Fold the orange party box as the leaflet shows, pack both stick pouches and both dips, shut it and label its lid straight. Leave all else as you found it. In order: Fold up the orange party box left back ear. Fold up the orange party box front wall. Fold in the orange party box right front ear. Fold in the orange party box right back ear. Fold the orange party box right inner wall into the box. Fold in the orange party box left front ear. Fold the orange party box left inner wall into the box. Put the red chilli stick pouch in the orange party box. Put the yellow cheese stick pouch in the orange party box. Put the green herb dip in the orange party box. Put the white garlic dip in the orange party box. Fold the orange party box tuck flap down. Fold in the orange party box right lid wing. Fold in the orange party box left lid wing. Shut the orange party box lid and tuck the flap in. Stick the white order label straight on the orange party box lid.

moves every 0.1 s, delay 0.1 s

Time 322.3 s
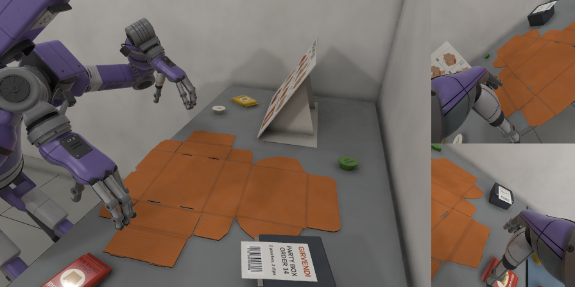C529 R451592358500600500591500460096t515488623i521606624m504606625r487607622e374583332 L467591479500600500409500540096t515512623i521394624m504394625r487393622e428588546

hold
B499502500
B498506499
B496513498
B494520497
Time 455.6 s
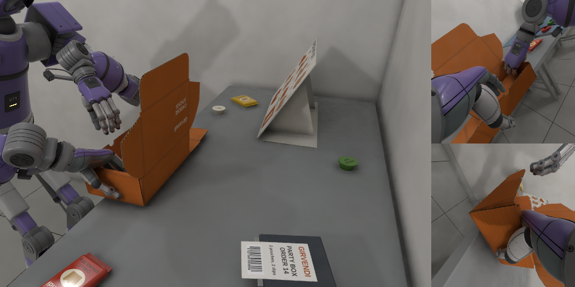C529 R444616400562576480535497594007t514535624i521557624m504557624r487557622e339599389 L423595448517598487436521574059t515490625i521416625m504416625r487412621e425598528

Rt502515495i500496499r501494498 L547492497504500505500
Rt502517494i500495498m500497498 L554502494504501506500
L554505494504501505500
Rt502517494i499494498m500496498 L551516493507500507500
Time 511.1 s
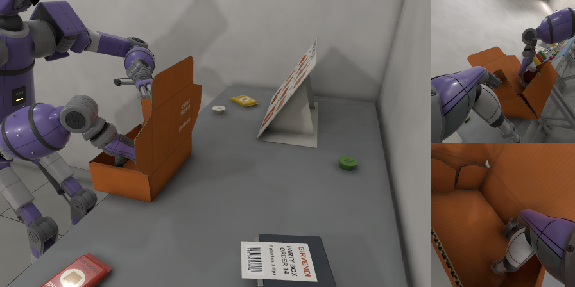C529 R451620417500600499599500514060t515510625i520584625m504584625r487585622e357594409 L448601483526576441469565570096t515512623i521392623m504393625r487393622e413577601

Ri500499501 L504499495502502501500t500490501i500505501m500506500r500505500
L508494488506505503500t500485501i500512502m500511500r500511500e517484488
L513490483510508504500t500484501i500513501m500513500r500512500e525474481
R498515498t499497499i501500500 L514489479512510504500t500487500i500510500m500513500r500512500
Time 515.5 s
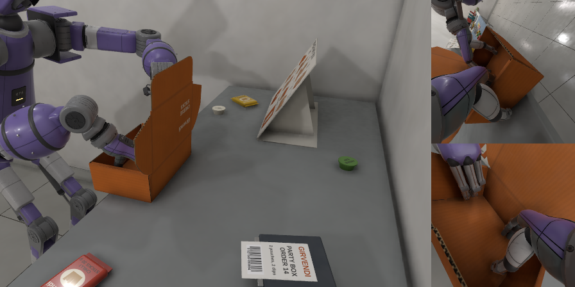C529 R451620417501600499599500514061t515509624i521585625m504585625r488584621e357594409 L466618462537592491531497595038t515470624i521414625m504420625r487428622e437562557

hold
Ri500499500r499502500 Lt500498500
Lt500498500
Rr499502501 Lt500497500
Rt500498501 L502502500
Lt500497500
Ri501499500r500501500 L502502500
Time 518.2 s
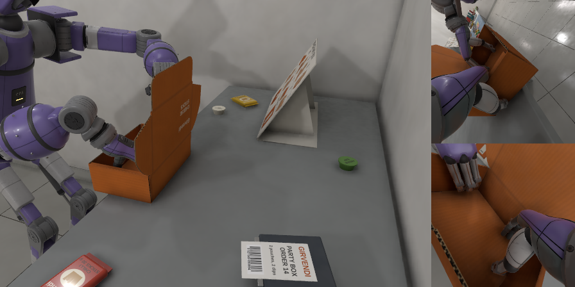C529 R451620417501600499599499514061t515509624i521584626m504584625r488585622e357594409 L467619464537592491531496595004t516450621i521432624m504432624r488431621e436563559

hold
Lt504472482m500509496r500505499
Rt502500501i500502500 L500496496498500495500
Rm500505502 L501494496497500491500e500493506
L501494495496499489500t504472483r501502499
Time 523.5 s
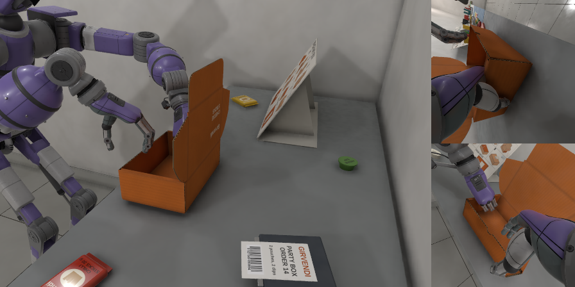C529 R447595418498600500599502514067t515506624i521587625m504588625r488588621e362583406 L489618451562578486532492595003t519451623i522433624m504434624r488435621e437562544

L500501499t500468480i498518494m500509497
L501501500501501499500t498475486i499513496m500506498r500502500
L501501500t499472484i499515495m500507498
Lt500468480i500518494m500509497
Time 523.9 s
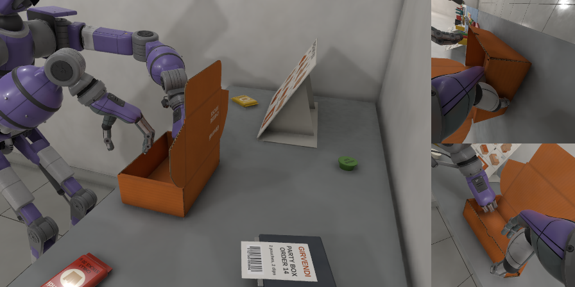C529 R447595418498600500599502514067t515506624i521587625m504588625r488588621e362583406 L489617451563577489533486593003t519451623i521432624m504434624r488435621e437561542

Lt500475487i499514496m500507498r500501500
Lt500493497i500504499m500502499
Lt500501500i500499500m500499500r500499500
Lt500501500i500498500m500498500
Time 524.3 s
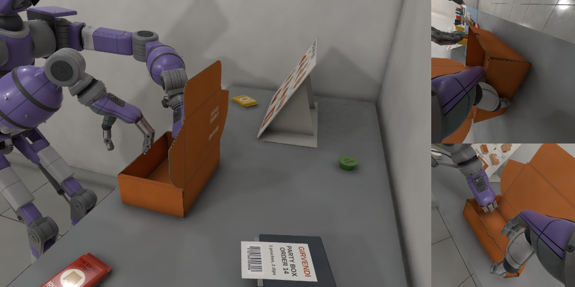C529 R447595418498600500599502514067t515506624i521587625m504588625r488588621e362583406 L489617451563577489533486593004t519452623i520433624m504434624r488435621e437561542

Lt500501500i500498500m500498500r500497500
Lt499501499i500497500m500497500r500497500
Lt498509500i500494501m500494501r500493500
Lt497526500i500488501m500488501r500488500
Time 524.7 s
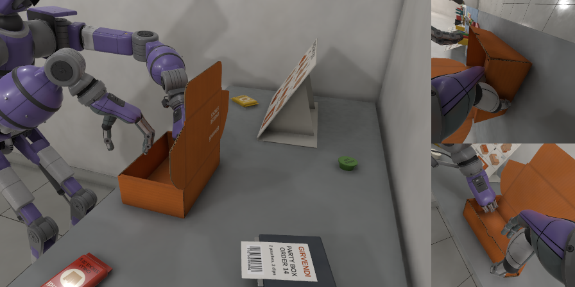C529 R447595418498600500599502514067t515506624i521587625m504588625r488588621e362583406 L489617451563577489533486593010t519455623i521429624m504430624r488432621e437561542

Lt497531501i500483501m500484501r500486500
Lt498523500i500488500
Li500495500m500495500r500496500
Lt499503500i500501500m500501500r500501500
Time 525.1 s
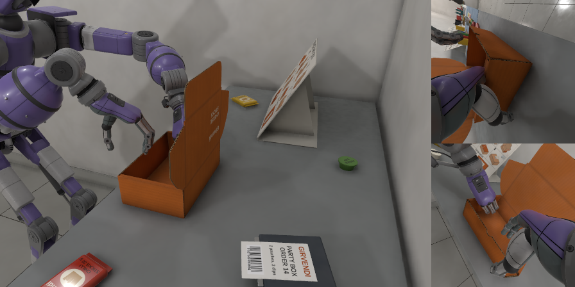C529 R447595418498600500599502514067t515506624i521587625m504588625r488588621e362583406 L489617450563577489533486593053t516482624i521414626m504416625r488419621e437561542

Li500503500m500503500r500503500
L500500500i500504500m500504500
L500498500i500505500m500504500r500501500
L500497499i500505500
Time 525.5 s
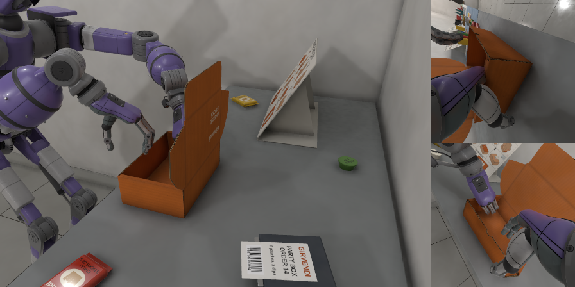C529 R448595418498600500599502514067t515506624i521587625m504588625r488588621e362583406 L489617451563577489533486593053t515486624i521416625m504418625r488420621e437561542

L500496499m500502500
L500496499
L500496499
hold
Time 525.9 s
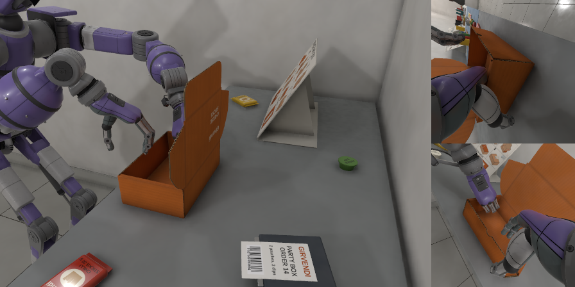C529 R448595418498600500599502514067t515506624i521587625m504588625r488588621e362583406 L489616450563577489533486593050t515486624i521420625m504420625r488420621e437561542

hold
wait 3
L499500501
L498499501
hold
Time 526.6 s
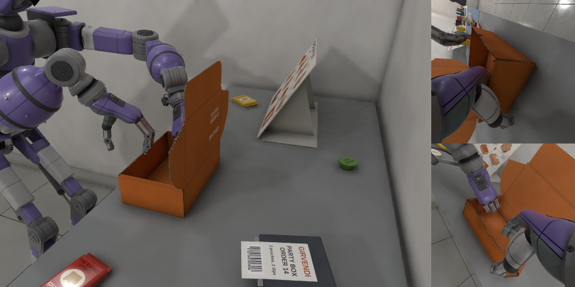C529 R448595418498600500599502514067t515506624i521587625m504588625r488588621e362583406 L489615450563577489533486593050t515486624i521420625m504420625r488420621e437560543

hold
hold
R483494510t500496500i500505500m500504500r500504500 Lt500506500i500495500m500495500r500495500
R465487520t500491500i500510500m500510500r500510500 Lt500511500i500489500m500489500r500489500
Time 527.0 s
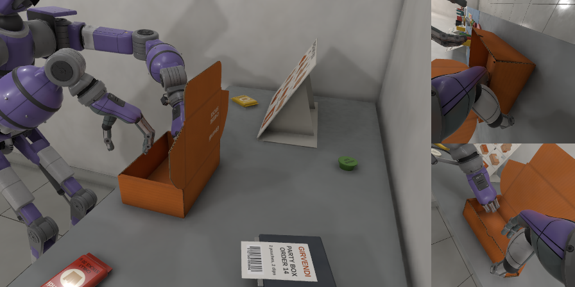C529 R445594420498600500599502514068t515505624i521588625m504588625r488589622e360584405 L489615450563577489533486593051t515486624i521420626m504420625r488419621e437560543

R457484524t500486500i499512501m500515500r500512500 Lt500516500i500484500m500484500r500484500
R460485523t500485499i500514499m500515500r500512500 L499498500t500518500i500483500m500482500r500483500
R476491514r500508500 L496487501499499504500t500517499i500485499m500483500r500487500
R490496505r500507500 L493475501497498509500i500490498r500492500
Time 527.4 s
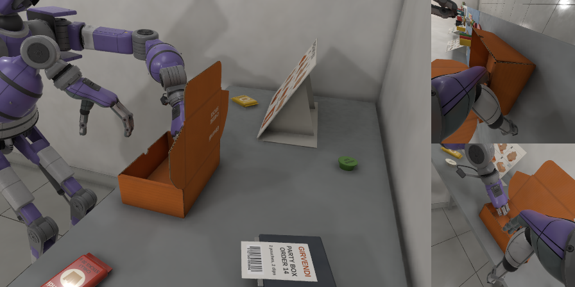C529 R430589428498600499599502514096t515489623i521604625m504605625r487603622e354586402 L487613450562578489533488594093t515507624i521399626m504399625r488400622e437559543

L492469501496498511500r500493500
R500500500 L491468502496498511500e501486507
L491467505497498510500
L491471511497499510500
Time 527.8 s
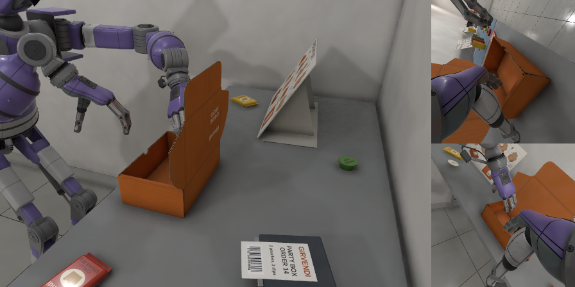C529 R429588429498600500599502514096t515487623i521605624m504606625r487607622e354586402 L483600452550586486531498595096t515512623i521394624m504394625r488393622e438554547

L492481528498502507500
L495494544500505503500
L496501552501506501500e495502545
L496502553501506501500e491502547
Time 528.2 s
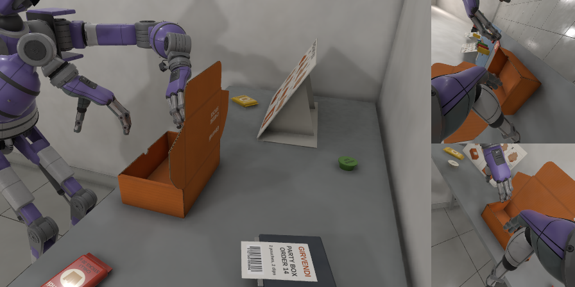C529 R430588429498600500599502514096t515487623i521605624m504606625r487607622e354586402 L481595464543588482535501594096t515512623i521394624m504394625r488393622e437553557

L495502553501506501500e489503545
L495503554501506501500e486505544
L496502553501506501500e485504539
L496502553501506501500e484501536
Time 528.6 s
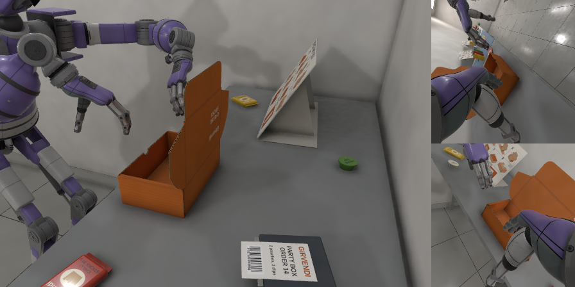C529 R430588429498600500599502514096t515487623i521605624m504606625r487607622e354586402 L478595487541589479543501590096t515512623i521394624m504394625r488393622e433555577

L496503554501507501500
L496502554501507501500
L496502554501506501500
L495502553501506501500
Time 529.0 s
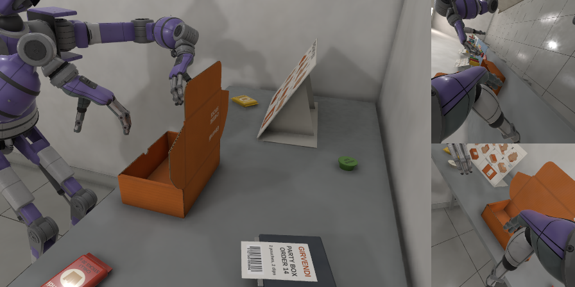C529 R430588429498600500599502514096t515487623i521605624m504606625r487607622e354586402 L476596509538589476552501586096t515512623i521394624m504394625r488393622e425555592

L496502553502506501500
L496502554502506501500
L496502553501506501500
L496502553501506501500
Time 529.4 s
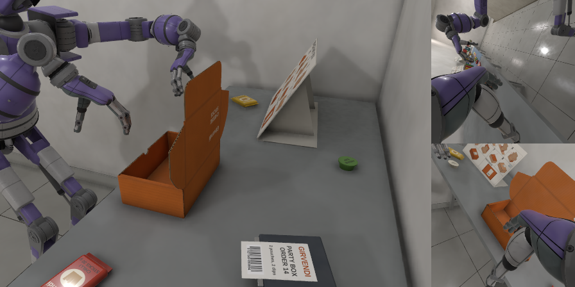C529 R430588429498600500599502514096t515487623i521605624m504606625r487607622e354586402 L474596532535590474559500581096t515512623i521394624m504394625r488393622e416556603

L496502552501506501500
L496502553501506501500
L496502553501506501500
L496502554502506501500
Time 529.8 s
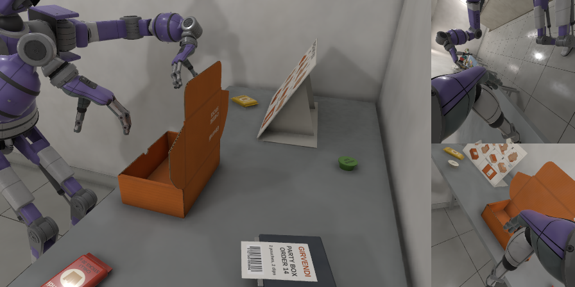C529 R430588429498600500599502514096t515487623i521605624m504606625r487607622e354586402 L472597557532590471567500574096t515512623i521394624m504394625r488393622e408555611

L496502553502506501500
L496502552501506501500
L496502553501506501500
L496502550502506501500
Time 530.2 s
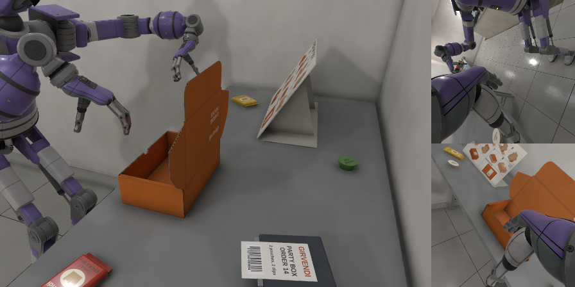C529 R430588429498600500599502514096t515487623i521605624m504606625r487607622e354586402 L470597576528591469573500569096t515512623i521394624m504394625r488393622e405554612

L497501531
hold
L501501501501500500500
hold
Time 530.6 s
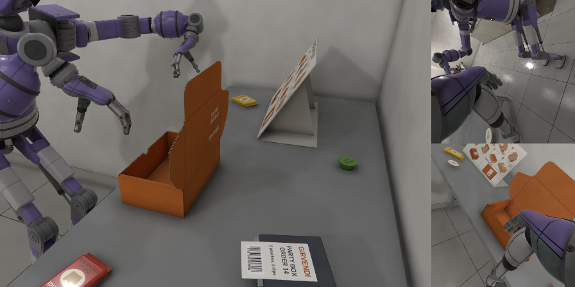C529 R429588429498600500599502514096t515487623i521605624m504606625r487607622e354586402 L469597587527591469576500566096t515512623i521394624m504394625r488393622e406554612

hold
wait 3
B501501500
B505504497
L500500500 B513510492
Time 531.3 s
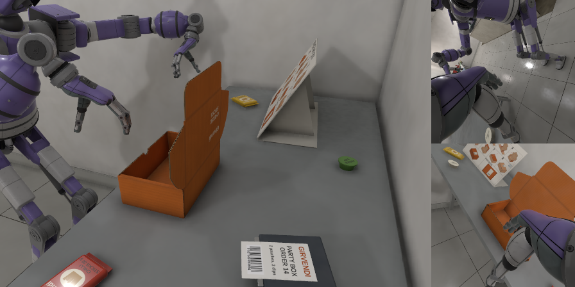C529 R430588429498600500599502514096t515487623i521605624m504606625r487607622e354586402 L469598587527591469575500566096t515512623i521394624m504394625r488393622e406554612

B522517487
B530524483
B535528479
B540531476
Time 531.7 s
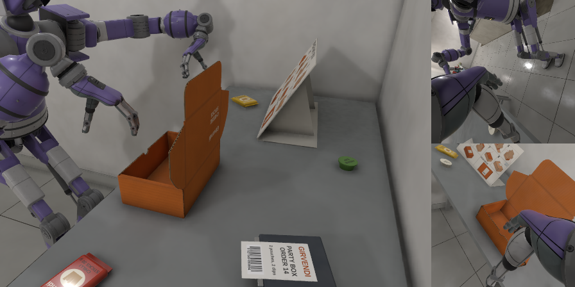C529 R437588427498600500599502511096t515487623i521605624m504606625r487607622e361586403 L482597584526591469578500563096t515512623i521394624m504394625r488393622e419554612

R500500500 B543533475
B543534475
B541532476
B537529478
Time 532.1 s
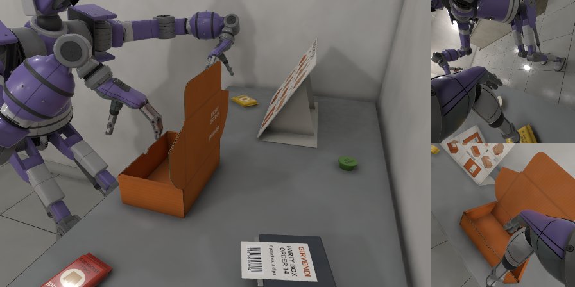C529 R455589423497600500600503503096t515487623i521605624m504606625r487607622e378586405 L512598576523591467583500556096t515512623i521394624m504394625r488393622e456554607

B531524482
B524519486
B516513491
B507506496
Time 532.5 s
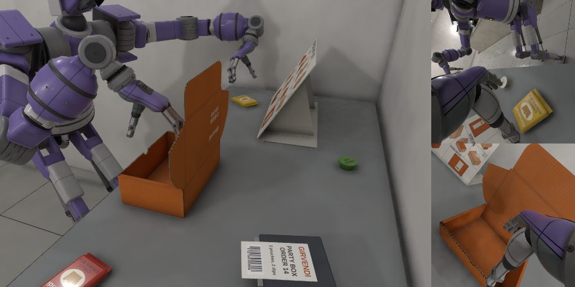C529 R465589420497600500600503498096t515487623i521605624m504606625r487607622e386586406 L530598570521591466585500552096t515512623i521394624m504394625r488393622e471554605

hold
hold
hold
hold
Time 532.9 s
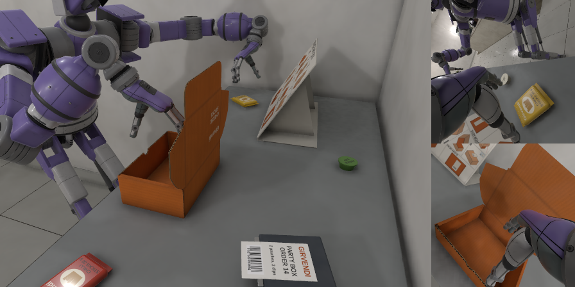C529 R466588419498600500600502497096t515487623i521605624m504606625r487607622e387586406 L531597569521591465586500552096t515512623i521394624m504394625r488393622e474554604

hold
hold
hold
hold
hold
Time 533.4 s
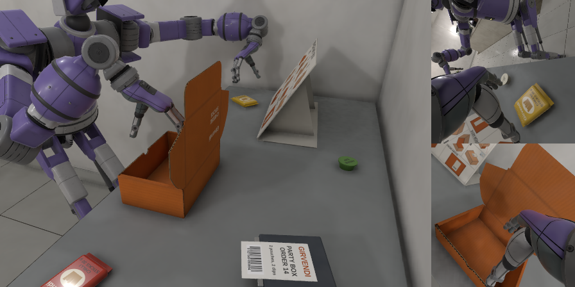C529 R466588419498600500600502497096t515487623i521605624m504606625r487607622e387586406 L532598569521591465586500552096t515512623i521394624m504394625r488393622e474554604

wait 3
R499500497500501500500 L500502500
R493502480499504500500 L501513499
R486505461498508500500 L502525498
R483507451497510500500 L502532497
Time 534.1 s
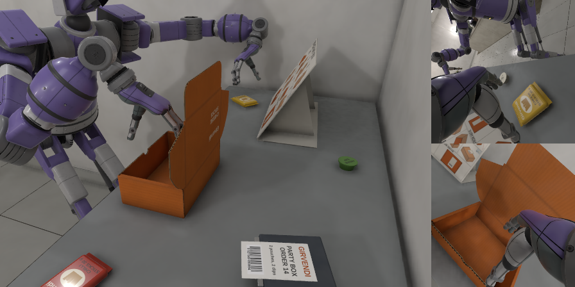C529 R463589411498600499600502491096t515487623i521605624m504606625r487607622e383586404 L532603568521591465586500552096t515512623i521394624m504394625r488393622e474555604

R483507450497511501500 L501531499
R483506451497511501500 L500520501
R483506452497510500500
R483506451497510500500
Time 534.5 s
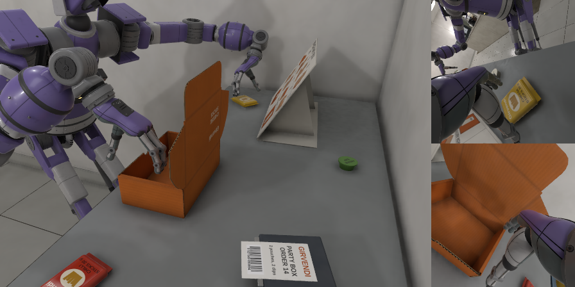C529 R457592393496600496597503478096t515487623i521605624m504606625r487607622e375585402 L533612568521591465586500552096t515512623i521394624m504394625r488393622e475557603

R483506451497511500500
R483506452497511501500
R483506451497511501500
R483506451497510500500
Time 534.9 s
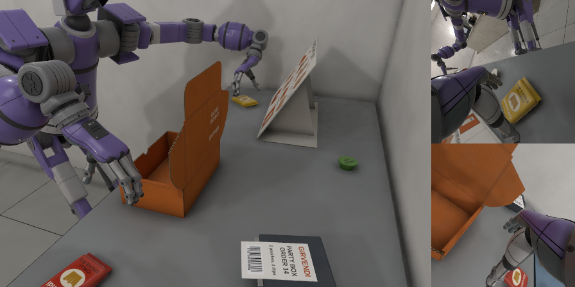C529 R449594372495600493593502463096t515487623i521605624m504606625r487607622e368583400 L532611568521591465586500552096t515512623i521394624m504394625r488393622e475557603

R483506451497510500500
R483507453497510500500
R485509456497510500500
R489517466497507500500
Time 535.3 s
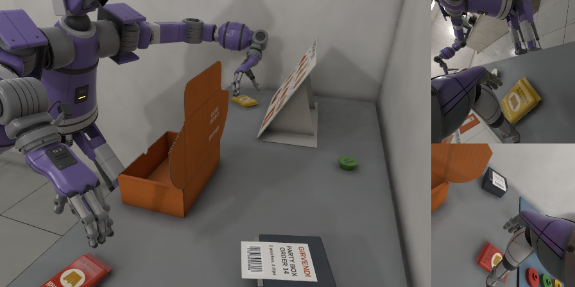C529 R442597351493599490586501449096t515487623i521605624m504606625r487607622e365581399 L532611568521591465586500552096t515512623i521394624m504394625r488393622e475557603

R493526479498504500500
R497531492498502500500
R500531498499501500500
R501519500
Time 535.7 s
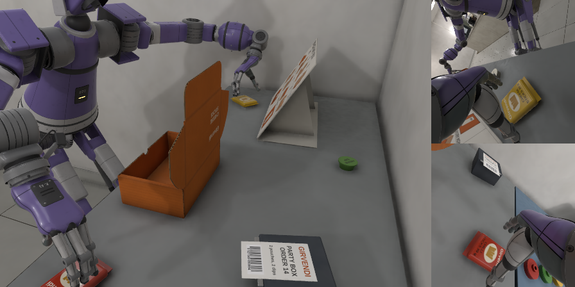C529 R439608343492599488583500444096t515487623i521605624m504606625r487607622e364583399 L532611568521591465586500552096t515512623i521394624m504394625r488393622e475557603

hold
hold
R500500501
hold
hold
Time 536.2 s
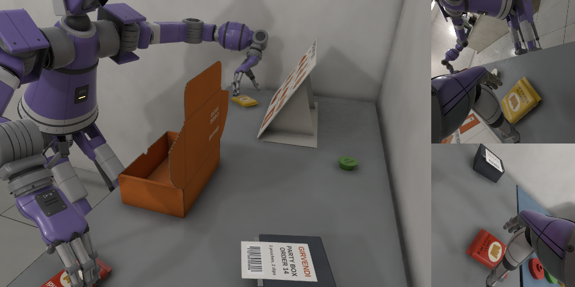C529 R439612343492599488583500444096t515487623i521605624m504606625r487607622e363585400 L532611568521591465586500552096t515512623i521394624m504394625r488393622e475557603

hold
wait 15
R500508500t500501500i500497501m500499500r500499500 L495500497500501500500
R501516500t500505501i500491501m500495500r500495500 L491500494500502500500
R501521500t500506501r500495500 L493500496
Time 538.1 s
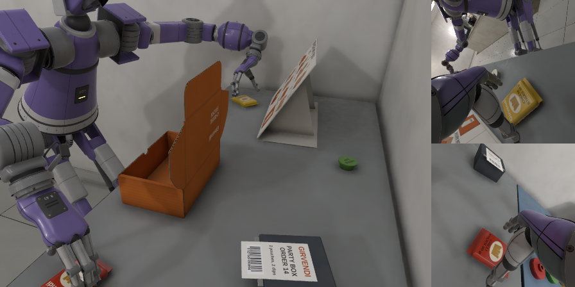C529 R440615343493599488583500444096t515489623i521602625m504605625r487606622e363586401 L531611567521591465586500551096t515512623i521394624m504394625r488393622e474557604

R500520500t500509501m500495500r500495500
R500512500t500508501i500495500m500495500r500495500
Rt500506500i500495500m500495500r500495500 L500500500
Rt500505500i500495500m500495500r500495500
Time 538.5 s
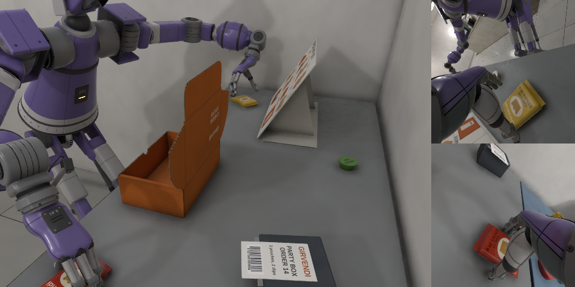C529 R440620343492599488583500444082t515499624i521593625m504598625r488599622e363588402 L530611567521591465586500550096t515512623i521394624m504394625r488393622e473556605

Rt500505500i500495500m500495500r500495500
Rt500506500i500495500m500495500r500495500
Rt500505500i500495500m500495500r500495500
Rt500505500i500495500m500495500r500495500
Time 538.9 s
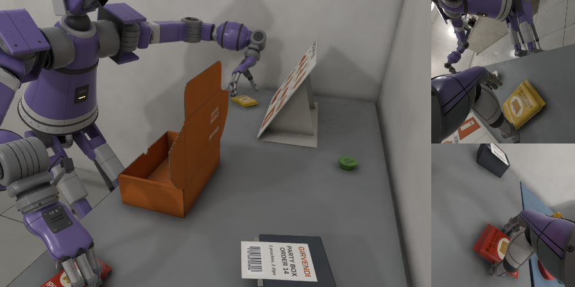C529 R440620343492599488583500444071t515505624i521588625m504592625r488593622e363588402 L530611566521591465586500550096t515512623i521394624m504394625r488393622e473556605

Rt500499500i500499500m500495500r500495500
Rt500499500m500495500r500495500
Rm500495500r500495500
Rm500495500r500495500
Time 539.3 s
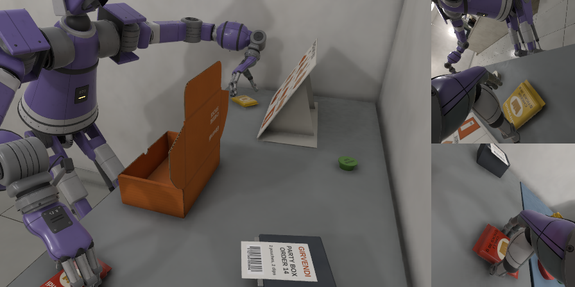C529 R440620343492599488583500444069t515503624i521587625m504587625r488587622e363588402 L530611567521591465586500550096t515512623i521394624m504394625r488393622e473556605

Rt500501500m500500501r500495500
Rt500510500i500495500m500499500
Rt500519500i499491500m500498500r500499500
Rt501523499i499488500m500495499r500497500
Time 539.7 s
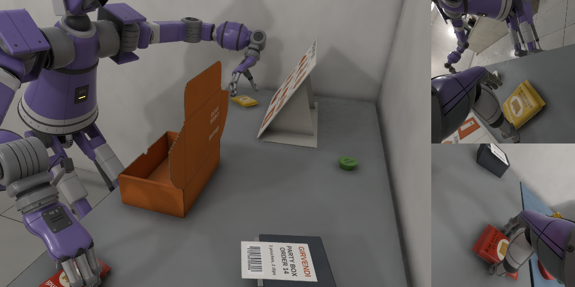C529 R440620343492599488583500444066t515505624i521585625m504586626r487584622e363588402 L530611567521591465586500550096t515512623i521394624m504394625r488393622e473556605

Rm500494499
Rt500520498i500487499m500492499
Rt500519498i500486499m500492499r500495499
Rt500519498m500492499
Rt500519498r501495500
hold
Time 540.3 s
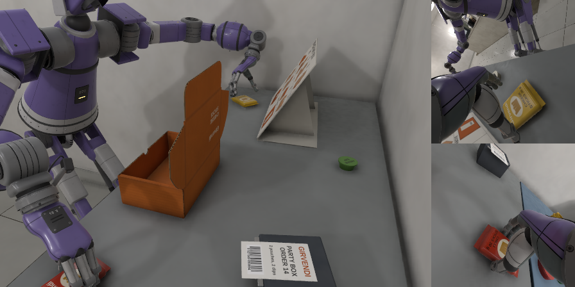C529 R440620343492599488583500444056t515511624i521581626m504582625r487581621e363588402 L530611567521591465586500550096t515512623i521394624m504394625r488393622e473556605

hold
Rr500496499
Rt500520497i500487498m500492499r500495499
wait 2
L500509500t500496501i500503501m500501500r500501500
L500517500500499500500t500491501i500510501m500505500r500505500
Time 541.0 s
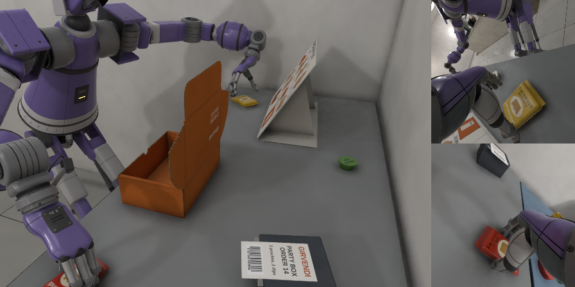C529 R440620343492599488583500444051t515513624i521579625m504579625r488578621e363588402 L530612566521591465586500550096t515512623i521394624m504394625r488393622e473556605

L500520500t500491501
L500518500500499500500t500493501m500505500r500505500
L500512500t500494500i500506500m500505500r500505500
Lt500495500i500507500m500505500r500505500
